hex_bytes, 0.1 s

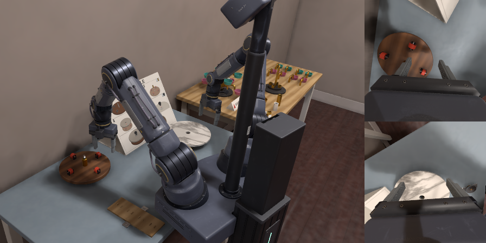R 196 856 1523, -6 100 -5, 60 0 -80, 110. L -282 860 1209, 0 100 2, 97 1 -23, 71. Base. Camera 963, 4 50 86, 100 -7 0

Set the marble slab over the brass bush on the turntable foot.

85D7888568047F57D50008B18F880D7FF80B8910DE800800800
